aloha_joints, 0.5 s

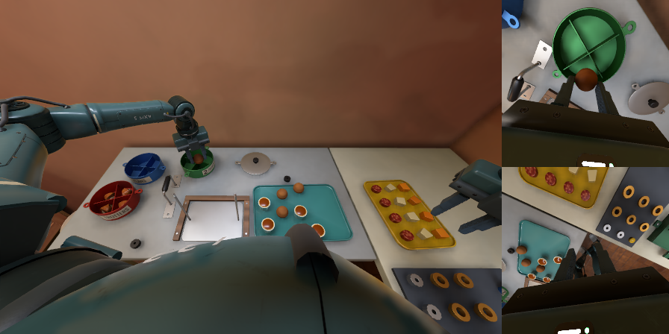R joints 72 79 -64 123 -88 99 80, 355 -337 236, 1 0 -100, -59 -80 -1, 37. L joints 81 57 -97 88 -94 75 -106, 490 341 95, 0 -1 -100, 68 -74 0, 40. Torso joints 488. Base. Head 16 49. Camera 105 21 563, 64 18 -75, 27 -96 0
[1.411, 0.994, -1.690, 1.532, -1.646, 1.312, -1.845, 0.36, 1.261, 1.373, -1.119, 2.153, -1.542, 1.721, 1.404, 0.34, 0.488, 0.000, 0.000, 0.000, 0.271, 0.851]

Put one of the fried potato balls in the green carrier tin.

[1.356, 0.970, -1.733, 1.500, -1.682, 1.222, -1.846, 0.36, 1.260, 1.374, -1.120, 2.154, -1.543, 1.719, 1.404, 0.34, 0.488, 0.000, 0.000, 0.000, 0.270, 0.851]
